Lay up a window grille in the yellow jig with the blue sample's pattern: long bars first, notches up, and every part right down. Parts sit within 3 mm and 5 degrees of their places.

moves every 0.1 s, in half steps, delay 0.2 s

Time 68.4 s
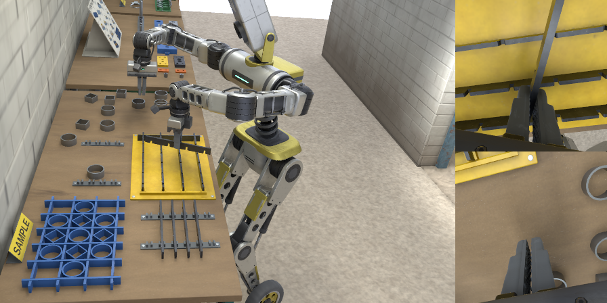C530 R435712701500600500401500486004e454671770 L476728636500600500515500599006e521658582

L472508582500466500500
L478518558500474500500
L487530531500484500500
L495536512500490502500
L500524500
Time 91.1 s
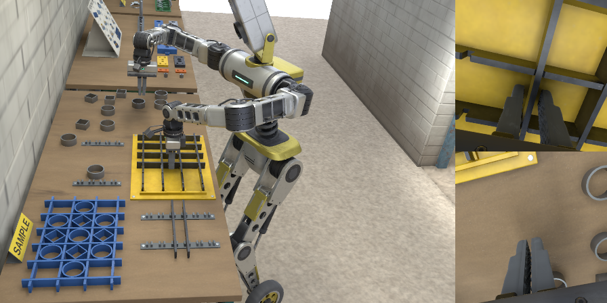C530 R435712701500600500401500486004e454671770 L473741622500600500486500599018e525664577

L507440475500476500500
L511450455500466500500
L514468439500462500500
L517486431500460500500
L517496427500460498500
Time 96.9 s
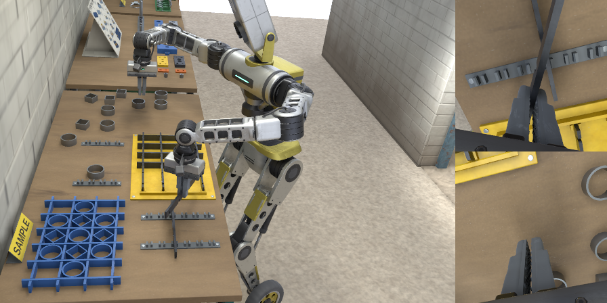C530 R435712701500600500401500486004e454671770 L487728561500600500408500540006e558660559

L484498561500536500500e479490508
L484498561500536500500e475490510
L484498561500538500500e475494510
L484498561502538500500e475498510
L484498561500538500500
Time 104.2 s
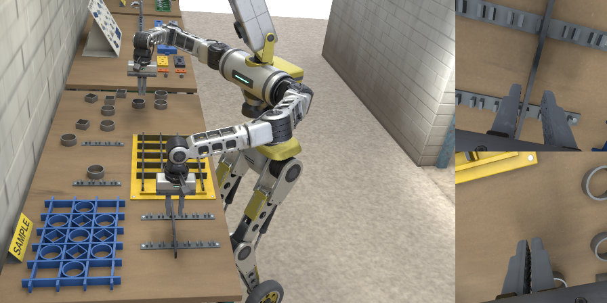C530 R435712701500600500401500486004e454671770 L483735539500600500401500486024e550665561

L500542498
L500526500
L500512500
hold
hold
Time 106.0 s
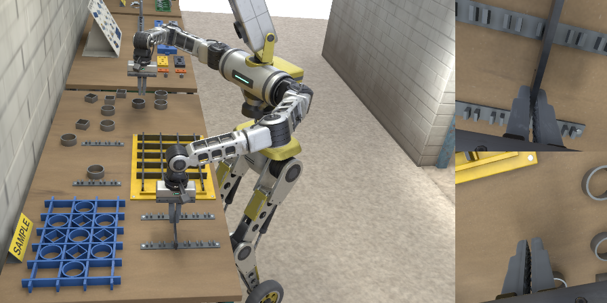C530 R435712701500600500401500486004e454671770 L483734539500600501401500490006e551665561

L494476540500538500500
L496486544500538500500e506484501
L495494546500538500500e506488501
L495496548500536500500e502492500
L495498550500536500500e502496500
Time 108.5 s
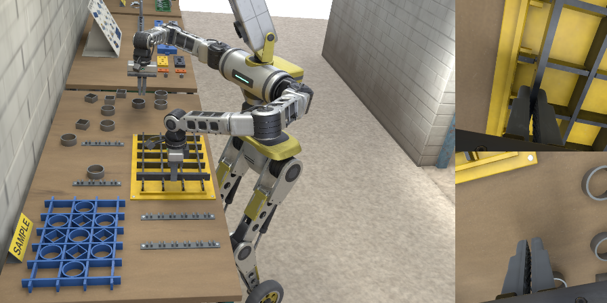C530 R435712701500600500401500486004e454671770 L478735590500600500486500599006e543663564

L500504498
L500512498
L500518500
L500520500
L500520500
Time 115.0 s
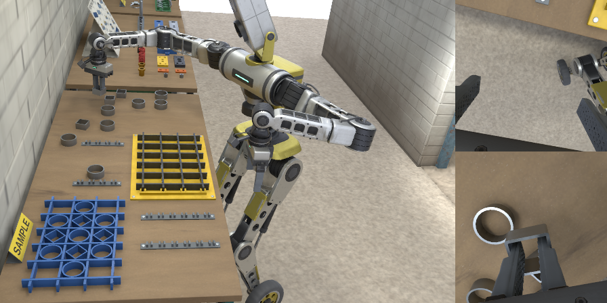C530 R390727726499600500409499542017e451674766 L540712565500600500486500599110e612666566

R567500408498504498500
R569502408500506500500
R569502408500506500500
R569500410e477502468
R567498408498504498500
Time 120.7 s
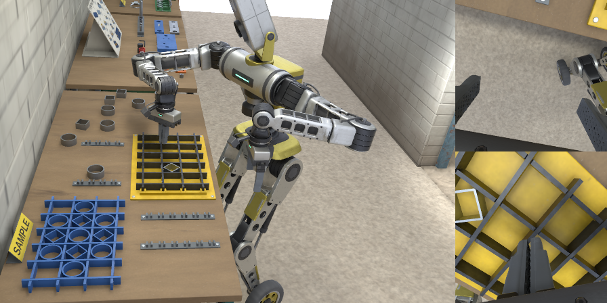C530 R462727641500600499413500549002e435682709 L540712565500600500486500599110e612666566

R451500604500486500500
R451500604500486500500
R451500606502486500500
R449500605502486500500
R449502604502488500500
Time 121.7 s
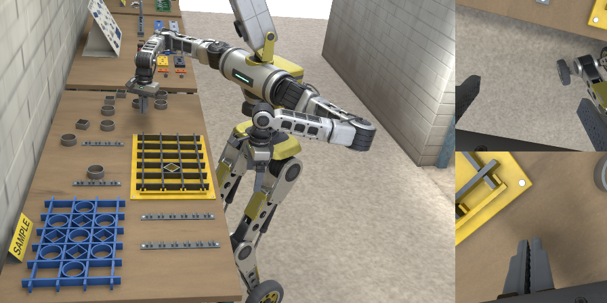C530 R436728697500600499403500526002e453673768 L540712565500600500486500599110e612666566

R451500604500486500500
R451500606500486500500
R451500606502486500500e547486535
R449500604502486500500
R449500604500486500500
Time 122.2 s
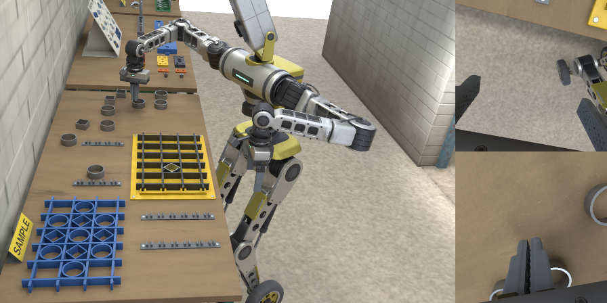C530 R423728725500600499401500513002e468667782 L540712565500600500486500599110e612666566

R451502606500486500500
R451500604502486502500
R451500604502486502500
R454500596502486500500
R459500586502488500500
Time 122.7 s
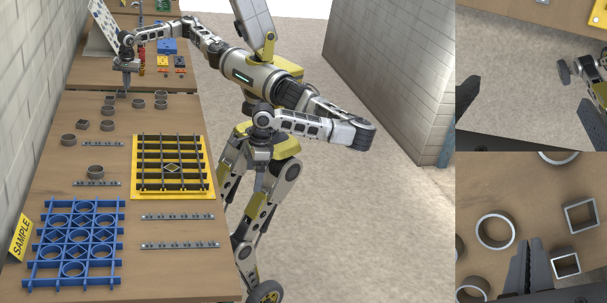C530 R410728753500600499400500501002e474665785 L540712565500600500486500599110e612666566

R470504561500492500500
R483514532500496500500
R493518511
hold
hold
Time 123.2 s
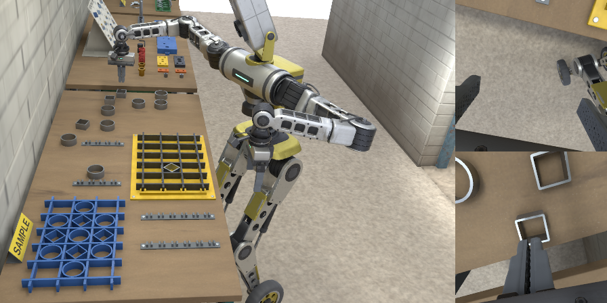C530 R403730767500600499400500495002e472665784 L540712565500600500486500599110e612666566

hold
hold
R500518500e498506500
R500538500500498502500e498510500
R500556500
R500564500
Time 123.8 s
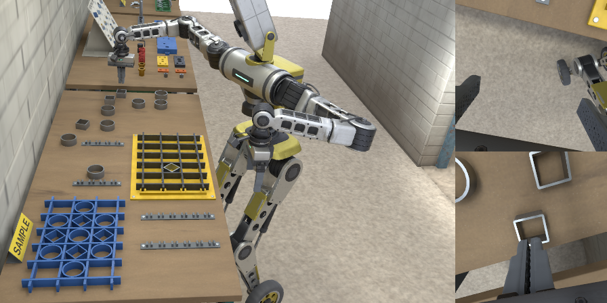C530 R403733767500600500400500495002e472666784 L540712565500600500486500599110e612667566

R500554500502500500500
R500536500
R500516500
R500506500500500500517
hold
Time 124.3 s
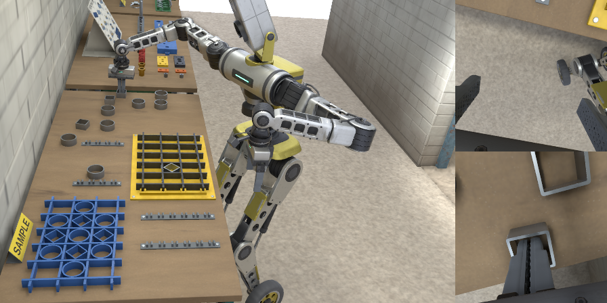C530 R403745767500600501400500494002e470667783 L540712565500600500486500599110e612667566

hold
hold
hold
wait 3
R500480500
R500460500
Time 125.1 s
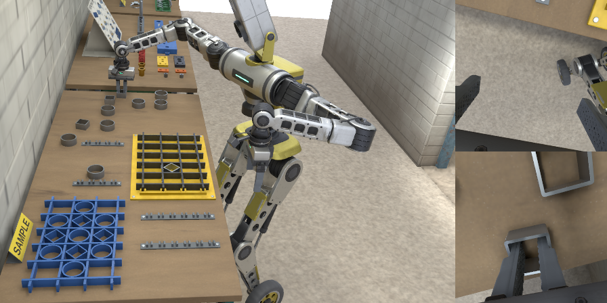C530 R403746767500600500400500494016e470667783 L540712565500600500486500599110e612667566

R500444498
R505438492500502500500
R517438476500506500500
R531446453500510500500
R545466430500512500500
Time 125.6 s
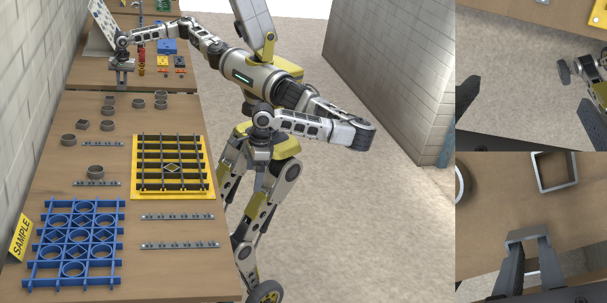C530 R404732765499600500400499496016e473665784 L540712565500600500486500599110e612667566

R555486415498514498500e513500507
R559498407498514498500e504506502
R560500403500514500500
R562502402500514500500
R564500402498514500500
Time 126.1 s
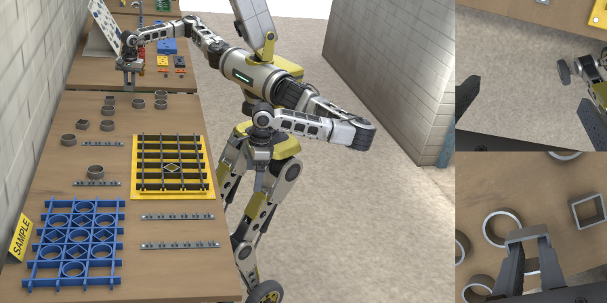C530 R418728743499600501400499508016e476665786 L540712565500600500486500599110e612666566

R562500404498514498500
R562500404500514498500
R562500402500514500500
R562500404498516500500
R562500404498516500500
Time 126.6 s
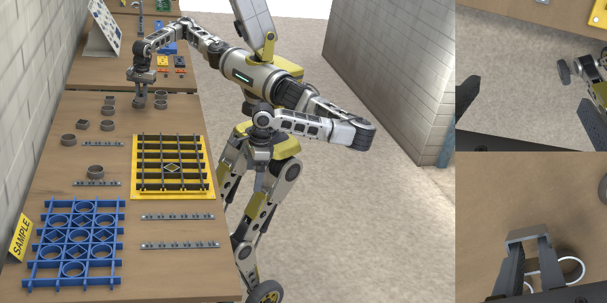C530 R435728717499600501402499520016e467667781 L540712565500600500486500599110e612666566

R562500404500514498500
R562500404500514498500
R560498403498516500500e427526408
R562498404498516500500e430524395
R562498404500514500500
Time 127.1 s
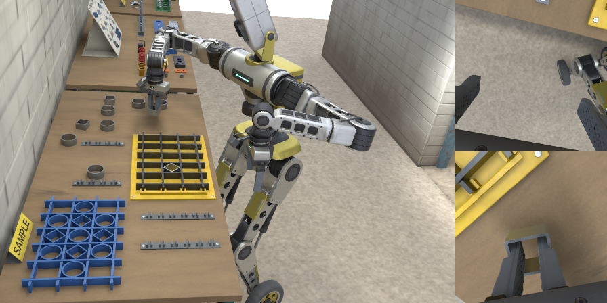C530 R451728691500600500406500533016e448675763 L540712565500600500486500599110e612666566

R562500404500514500500
R560500401498514500500
R562500402498514498500
R564500404500514498500
R564500404500516500500
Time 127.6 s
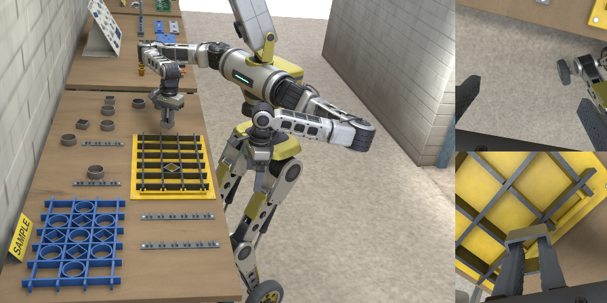C530 R467728665500600500411500545016e435681729 L540712565500600500486500599110e612667566

R562500404498514500500
R562498404498514500500
R559500407498514500500
R548510424498512500500
R533520447498508500500
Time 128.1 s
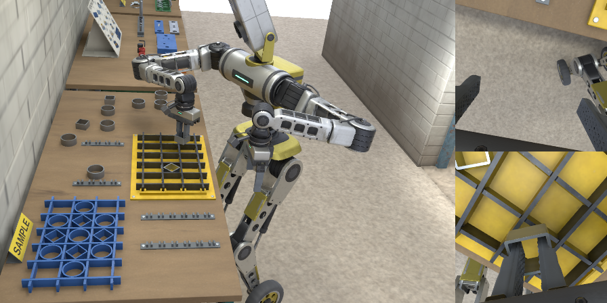C530 R484728640500600500418500557016e439684695 L540712565500600500486500599110e612667566

R519532474500504500500
R505536490500502500500
R500524498
hold
R500500500
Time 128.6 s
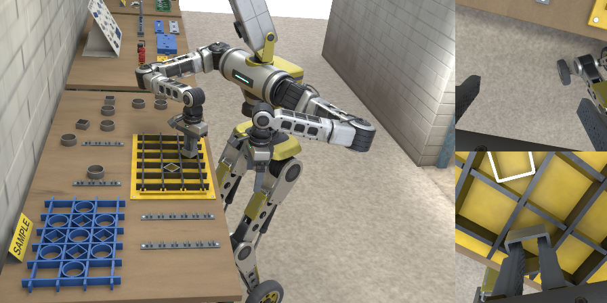C530 R488735632500600500420500560016e443688687 L540712565500600500486500599110e612667566

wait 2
R500504502
R500510502
R500512502
R500514500
R502518500
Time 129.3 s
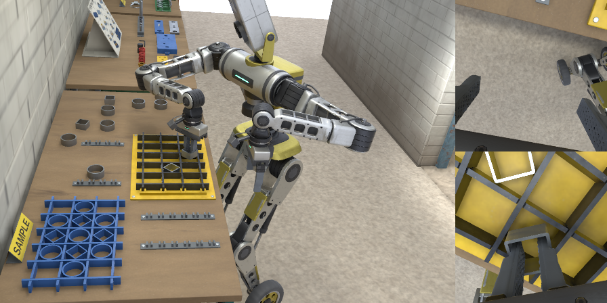C530 R488736633500600500420500560016e443689688 L540712565500600500486500599110e612667566

R502522500
R500522500
R498522500
R500518500
R500512500
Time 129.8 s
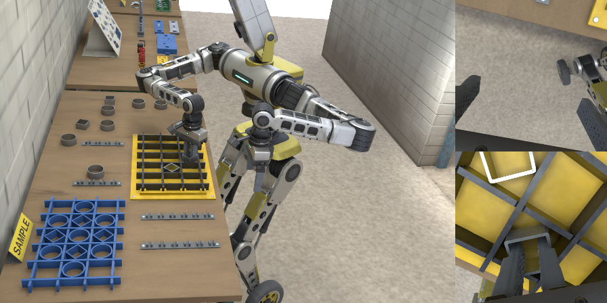C530 R489741633500600500420500560016e443691689 L540712565500600500486500599110e612667566

hold
R500502500
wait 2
R500500500498500498492
hold
R500500500500500500497
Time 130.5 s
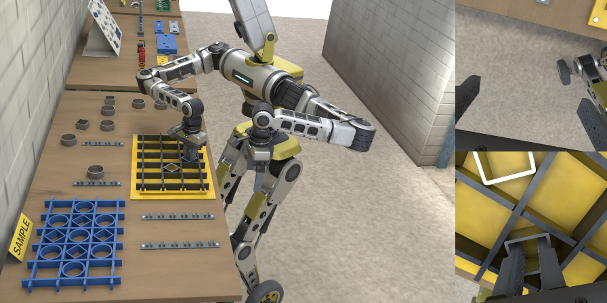C530 R489744633500600500420500560016e443692689 L540712565500600500486500599110e612667566

hold
R500490500500500500505
R500470500
R498450502500502500500
R493434507
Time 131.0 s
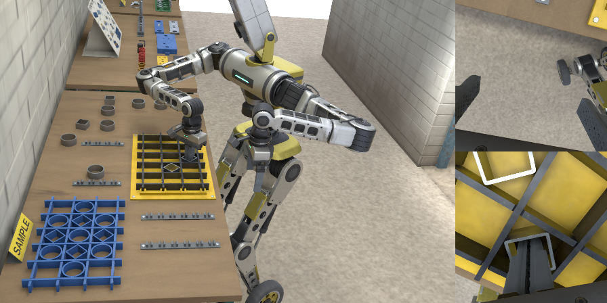C530 R489742633501600500420501560003e443691689 L540712565500600500486500599110e612667566

R480436522500502500507
R459454546500504500500
R439474564500506500500
R428490577500506500500
R423498583500506500500
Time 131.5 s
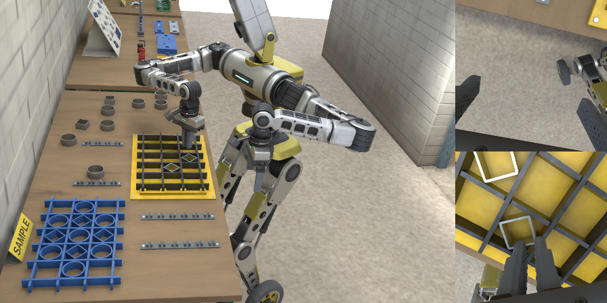C530 R482728640500600499422501562010e438684699 L540712565500600500486500599110e612667566

R423502585502506500500
R423500585502506500500
R423500585502506500500
R425500587500508500500e520476623
R429502591500508500500
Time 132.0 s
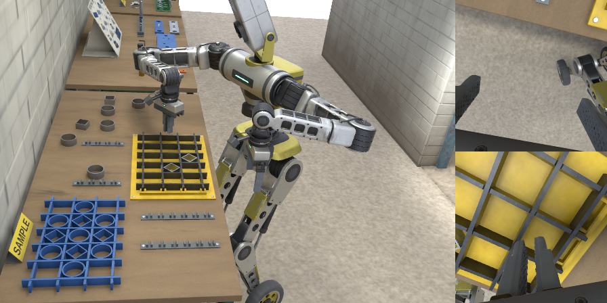C530 R462727662500600499425501567010e436682732 L540712565500600500486500599110e612667566

R436500598502506502500
R448500603502506500500
R459500606500506500500
R471500610500506500500
R485500613502506500500
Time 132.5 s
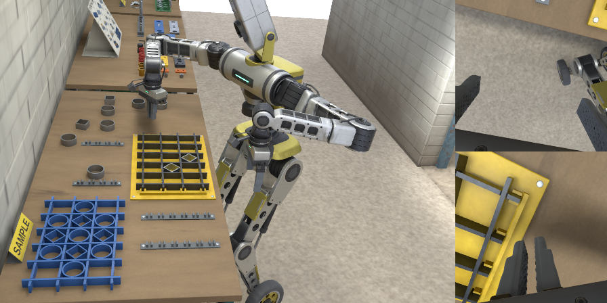C530 R446727687501600499430501571010e448675763 L540712565500600500486500599110e612667566

R497500614502508500500
R507500615500508500500
R515500614500506500500
R521500615500506500500e623462554
R521500615502508500500
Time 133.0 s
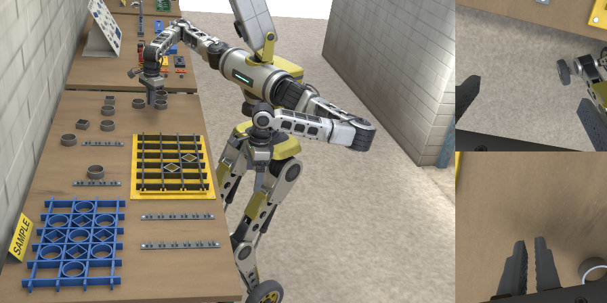C530 R444728718500600499434501575010e475664786 L540712565500600500486500599110e612667566

R520500606
R519502592502506500500
R513506568
R506514537500502500500
R503516514
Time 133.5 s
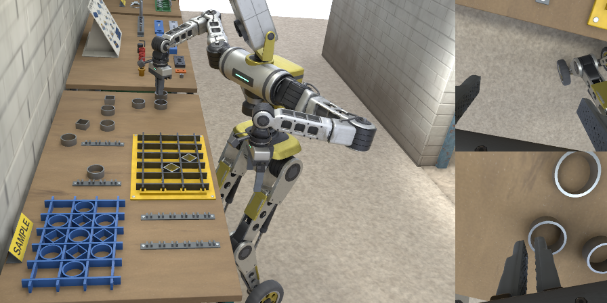C530 R449728745500600500438500579010e503657792 L540712565500600500486500599110e612666566

hold
hold
hold
hold
R498518500
R498538500
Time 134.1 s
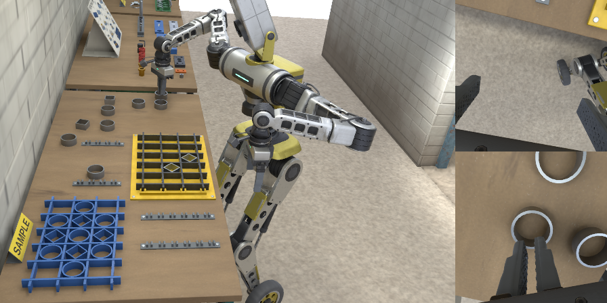C530 R450730748500600500439500579010e504656792 L540712565500600500486500599110e612666566

R500558500e480510500
R500564500e476512500
R500552500e478510498
R500534500
R500516500
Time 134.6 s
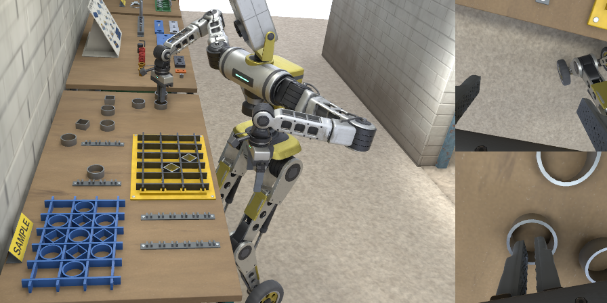C530 R450742748500600500438500579010e498658792 L540712565500600500486500599110e612667566

R502506502502500500521
hold
hold
hold
hold
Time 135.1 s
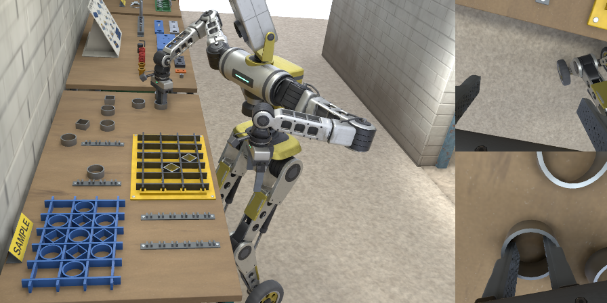C530 R450746748500600500439500579029e497659792 L540712565500600500486500599110e612667566

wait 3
R498482500
R498462498
R500444496
R499438492
R495438471
R489446447e466514499
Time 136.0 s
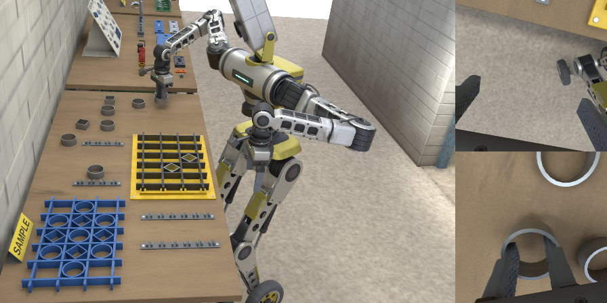C530 R450735747500600501438500579029e501657792 L540712565500600500486500599110e612667566

R484468418e426526493
R478488401
R477498391
R479498389
R483500388
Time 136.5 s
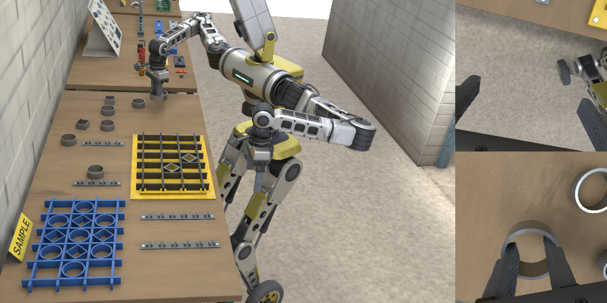C530 R445728726500600501438499579029e480663788 L540712565500600500486500599110e612666566

R489500386
R497500385
R507498386
R519498387e420530400
R529498388e430526393
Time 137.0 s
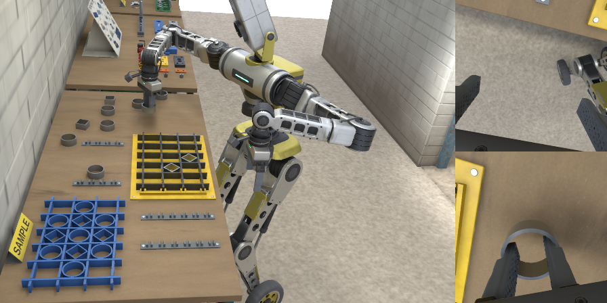C530 R443728696500600501439499579029e451674767 L540712565500600500486500599110e612667566

R539500393
R551500396498500500500
R558500401
R564498404
R566498406
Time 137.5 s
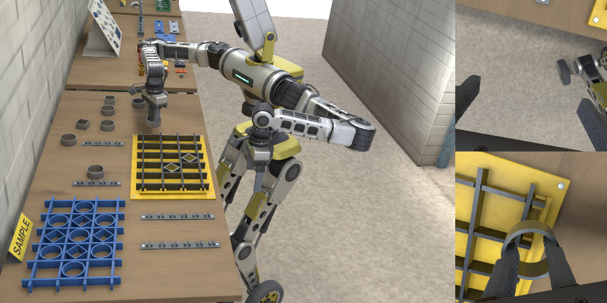C530 R454728667500600500439500579029e437681737 L540712565500600500486500599110e612667566

R567500408
R567500408
R568498406
R568498406
R567500408
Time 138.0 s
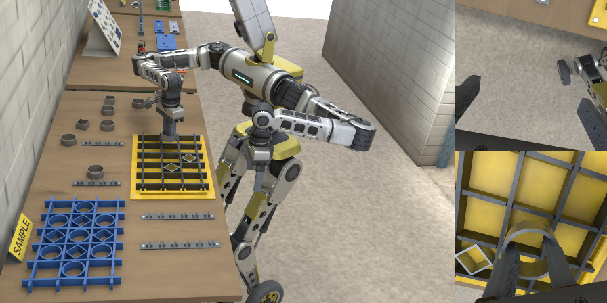C530 R472727642500600500439500579029e437684704 L540712565500600500486500599110e612667566

R565500410
R563500414
R551510429
R537520449
R519532474498500500500
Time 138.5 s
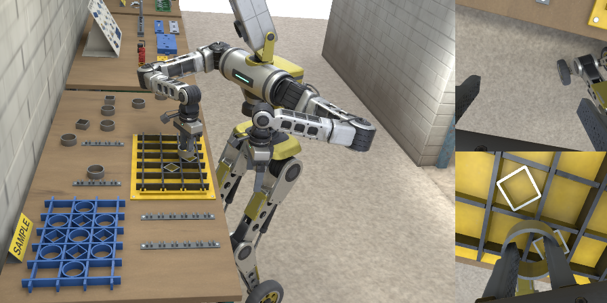C530 R488728620500600501439499579029e448684678 L540712565500600500486500599110e612667566

R505536490
R500524498
hold
hold
hold
